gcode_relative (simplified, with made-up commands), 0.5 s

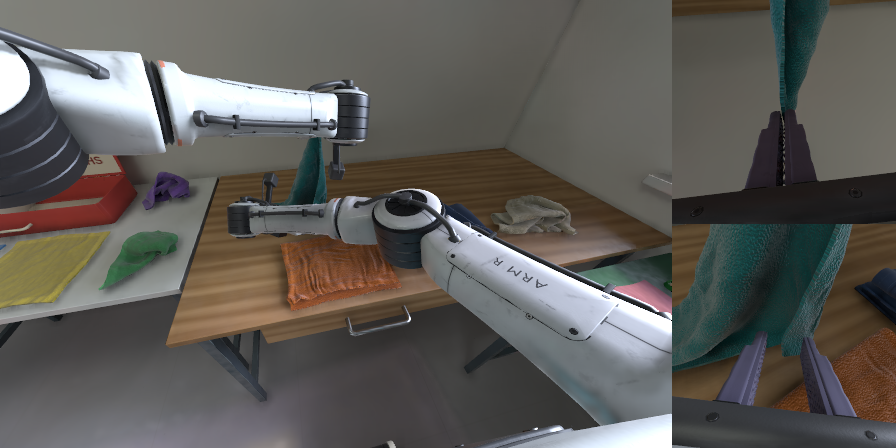R 671 -45 859, 64 -51 -58, -62 -79 0, 38. L 710 -95 1114, 95 1 -31, -3 100 -8, 3. Base. Head -12 42. Camera 152 -17 1289, 73 -15 -67, -21 -98 0

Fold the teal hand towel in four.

T1 G91 G1 X9.5 Y-8.2 Z-8.0
T2 G91 G1 X0.0 Y0.0 Z0.0 A0.0 B0.0 C0.0 S5.8
